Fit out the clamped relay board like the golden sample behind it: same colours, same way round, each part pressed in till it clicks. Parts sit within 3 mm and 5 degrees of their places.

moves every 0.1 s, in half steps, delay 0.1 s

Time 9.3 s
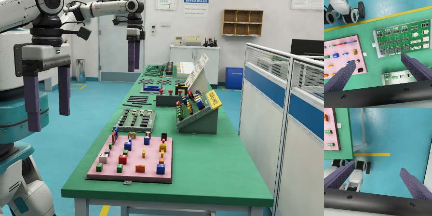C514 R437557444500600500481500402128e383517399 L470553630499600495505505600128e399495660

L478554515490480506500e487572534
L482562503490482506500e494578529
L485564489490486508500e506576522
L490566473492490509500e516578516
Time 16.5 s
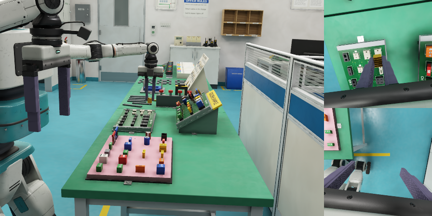C514 R437557444500600500481500402128e383516399 L487600695500600500600500496021e420536662

L500520500e501500503
L501512498e499496502
L500506500
hold
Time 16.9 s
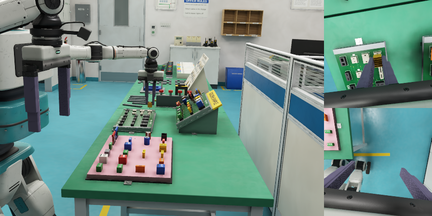C514 R437558444500600500481500402128e383517399 L487604695500600501600500496021e420536662

hold
L501500498
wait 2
L499508502
L497516501
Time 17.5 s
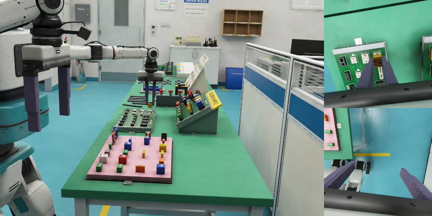C514 R437557444500600500481500402128e383517399 L487605695500600500600500496021e420536662

L497518501
L499516502
L500522500
L500528500
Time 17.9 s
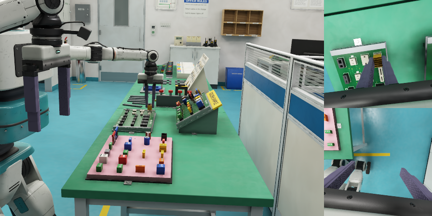C514 R437557444500600500481500402128e383517399 L487609695500600500600500496021e420537662

L499532502
L499540502
L499542502
hold
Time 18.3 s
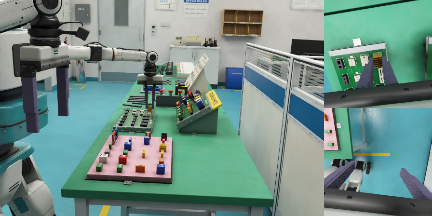C514 R437558443500600500481501402128e383517399 L487609695501600501600499496021e420537662

hold
L499522502
L499502502
L499498502
hold
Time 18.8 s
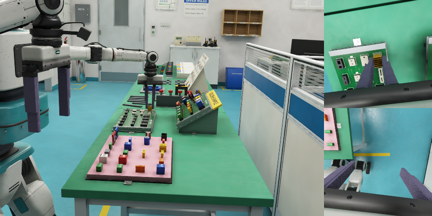C514 R437558444500600500481500402128e383517399 L487609695500600500600500496021e419537662

hold
hold
L499498502500500500510
L499498502500500500507
hold
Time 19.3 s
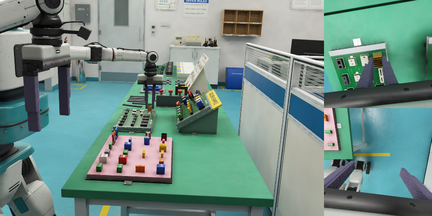C514 R437557444500600500481500402128e383517399 L487609695501600500600499496021e419537662

hold
L500498500
L501490498
L501478498
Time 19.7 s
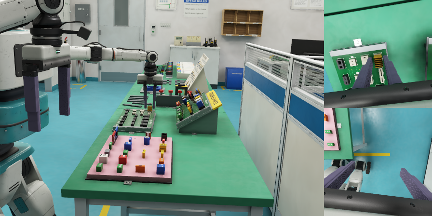C514 R437557444500600500481500402128e383517399 L487609695500600500600500496029e419537662

L499464495
L495458485
L490460462
L484468437500500500494
